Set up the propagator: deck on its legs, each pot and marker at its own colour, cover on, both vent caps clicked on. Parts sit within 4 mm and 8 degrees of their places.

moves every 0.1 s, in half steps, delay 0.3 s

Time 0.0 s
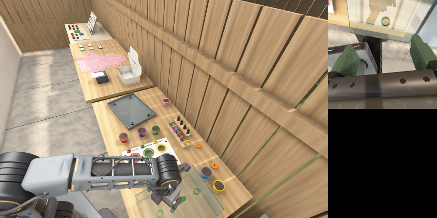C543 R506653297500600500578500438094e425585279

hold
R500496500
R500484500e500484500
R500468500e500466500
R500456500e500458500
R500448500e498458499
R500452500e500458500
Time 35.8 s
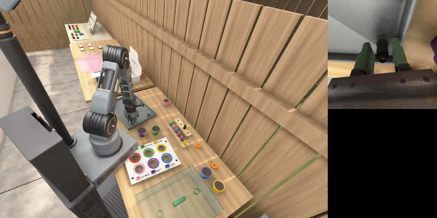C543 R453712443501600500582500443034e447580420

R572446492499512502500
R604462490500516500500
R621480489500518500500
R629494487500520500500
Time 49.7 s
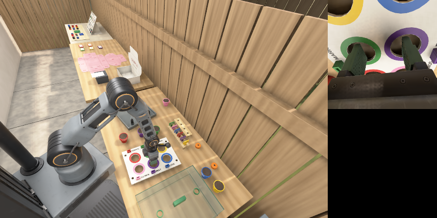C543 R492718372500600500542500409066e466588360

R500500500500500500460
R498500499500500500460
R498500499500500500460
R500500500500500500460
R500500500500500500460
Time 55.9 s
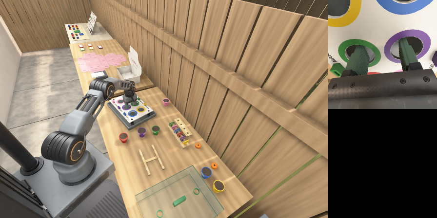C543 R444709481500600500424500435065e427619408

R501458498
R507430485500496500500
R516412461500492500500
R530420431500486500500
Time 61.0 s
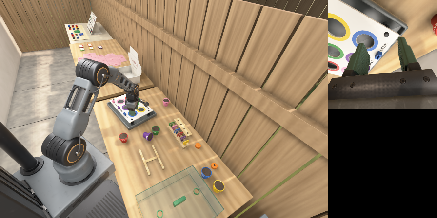C543 R457689444500600500485500401053e432582386

R558514400500472500500
R562514393500470500500
R560514396500470500500
R549512418498476499500
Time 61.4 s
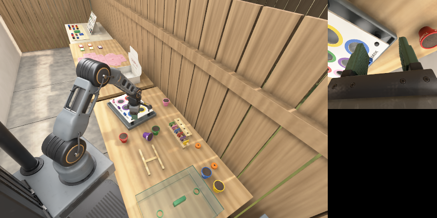C543 R465691431500600500498500400065e437579379

R534508443498484499500
R517504471498492499500
hold
hold
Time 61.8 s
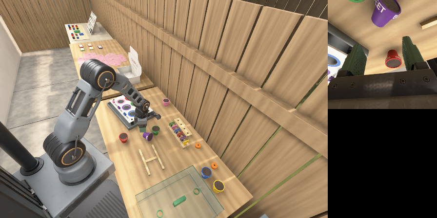C543 R477694411500600501518501402067e444577372

R500500500500500500500
hold
hold
R519506519500480500505
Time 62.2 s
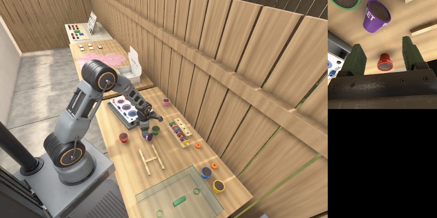C543 R478694409500600500520500402067e444577371

R541512536500456500500
R564520552500434500500
R573524560500422500500
R563522554500432500500
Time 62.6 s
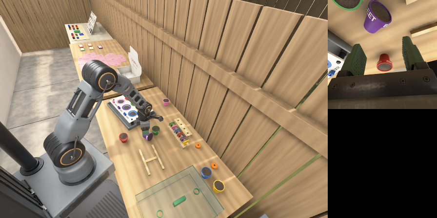C543 R481695411500600500530500405067e447580374

R546514539500450500500
R524506522500474500500
hold
hold
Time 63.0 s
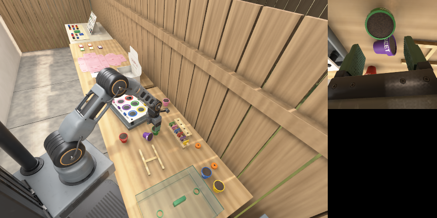C543 R495700423500600500573500432072e454591380

R498500499501500498500
hold
hold
R500520500
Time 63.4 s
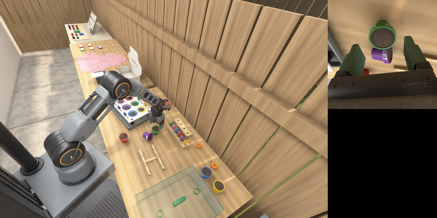C543 R497700425500600500578500437072e454592380

R499540497
R499548497
R498544499
R498526499
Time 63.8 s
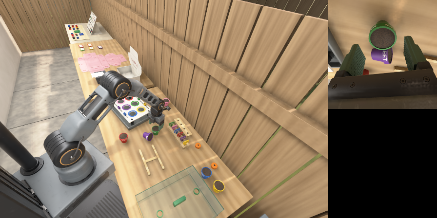C543 R497703425500600500578500437072e456594381

R500508500
hold
R500500500
R500500500500500500479
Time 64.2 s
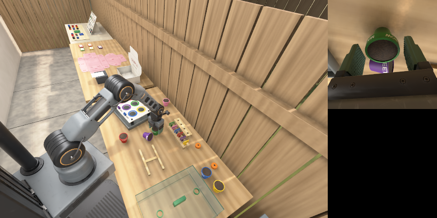C543 R497711425500600500578500437072e457598383

hold
hold
hold
hold
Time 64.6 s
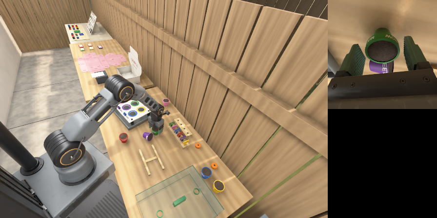C543 R497711424500600500578500437066e457598383

hold
R500496500500500500494
R500476500
R497452505
R484438523500502500500
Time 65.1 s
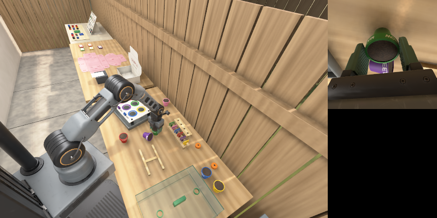C543 R497711424500600500578500437056e457598383

R468436546500504500500
R452448572500506500500
R440462588499508502500
R435476596499508502500
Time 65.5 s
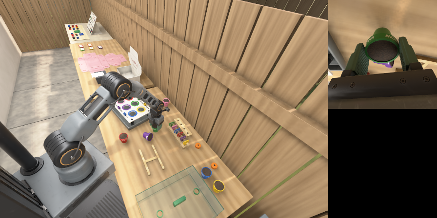C543 R494700428500600500577500436056e452591382

R433486600500508500500
R433490600502508501500
R431494599502508501500
R431496599502508501500
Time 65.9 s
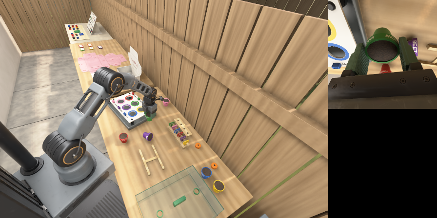C543 R480692447500600500573500432056e443594390

R434498598501508498500
R435500596501508498500
R439506590502508501500
R454514568502506501500
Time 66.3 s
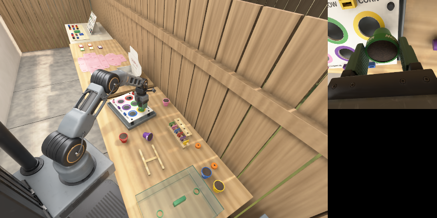C543 R465691469500600500569500428056e436604400

R472518544
R488512521
R497504505
hold
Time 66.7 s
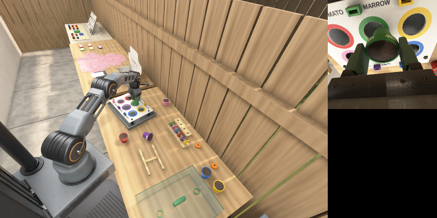C543 R453693485500600500565500424056e430620408

hold
R502514501
R503528499
R501536498
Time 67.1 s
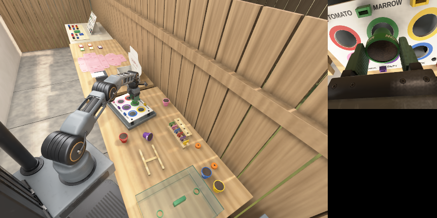C543 R452694487500600500565500424056e430622408

R500536500
R500536500
R500530500
R500518500
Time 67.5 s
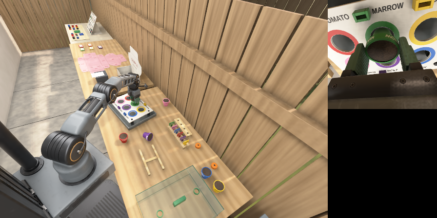C543 R452700487500600500565500424056e430626409

hold
hold
R500500500500502500511
hold
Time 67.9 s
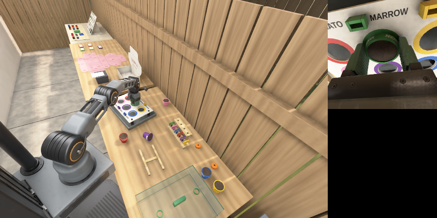C543 R452706487500600500565500424056e430630409

hold
hold
hold
hold
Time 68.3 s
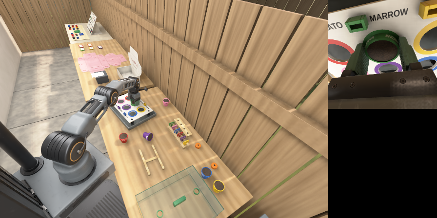C543 R452706487500600500564500424056e430630409

R500496500
R500478500
R502460497499500502500
R510460483497504505500
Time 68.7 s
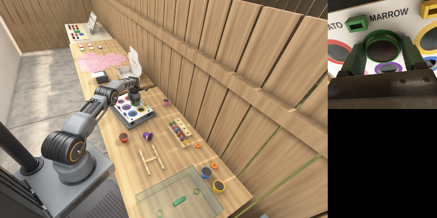C543 R452706487500600500565500424067e430630409

R522472464492510509500
R538486437488518516500
R548494412487528522500
R551500403488532528500
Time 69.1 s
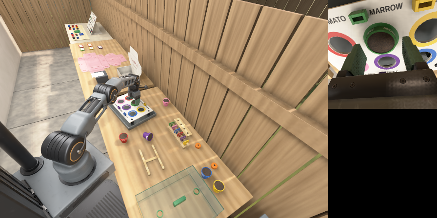C543 R453698484497600499563501422067e432622407

R549502403488534528500
R547502407491536527500
R542500411492536528500
R537500415493536526500
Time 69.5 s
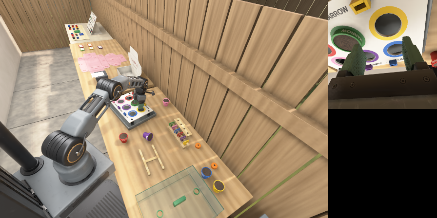C543 R464698466479597492545502411067e443611400

R532498419496536526500
R530496422497536524500
R529496424499538525500
R527494428500538523500
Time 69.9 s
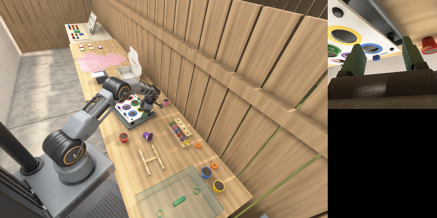C543 R473698447458591496518504402067e454605391

R525492431500538523500
R523492434503538523500
R522494436504540521500
R523494439504540521500
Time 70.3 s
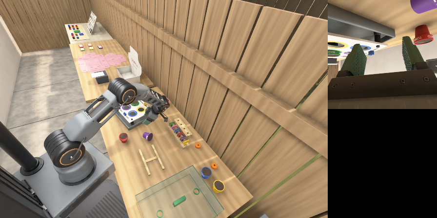C543 R480696431443581510489504401067e462601380

R522496441504538521500
R519506449504534516500
R514514462504528512500
R508524479502516508500
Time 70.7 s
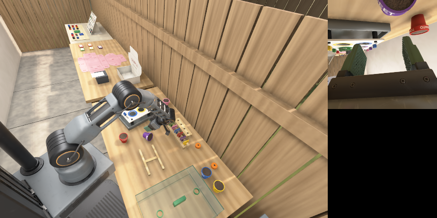C543 R485695417436570531459502409067e469598369

R504530493
R500520500
hold
R500500500
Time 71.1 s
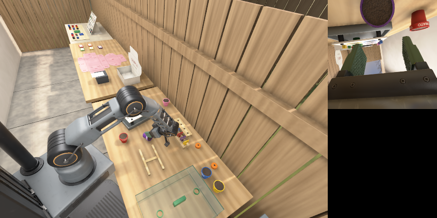C543 R488699410437564543444500417067e473601365

hold
R500502500
R498514499
R500530500
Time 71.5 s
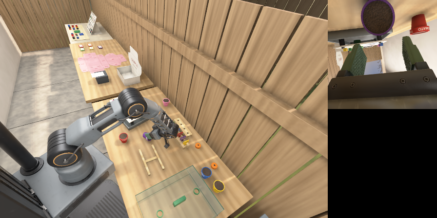C543 R488701410437564543444500417067e473602365

R499538502
R499540502
R500534500
R500526500
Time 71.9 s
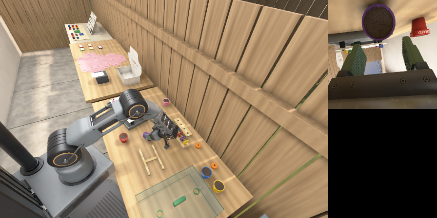C543 R488705410437564543444500417067e474606366

R500520500
R498518499
R500518500
R500516500
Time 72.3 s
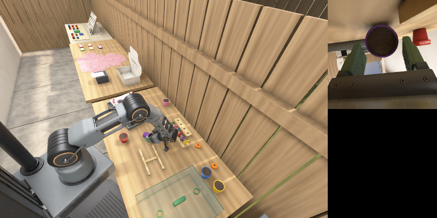C543 R488712410437564543444500417067e476611367

R500510500
hold
hold
R500500500500500500483
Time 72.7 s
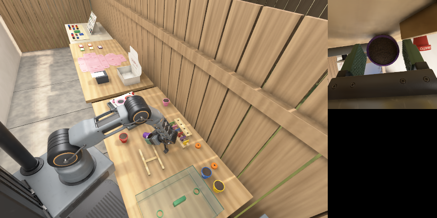C543 R488716410437564543444500417067e477613367

hold
hold
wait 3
R500496500
R500474500
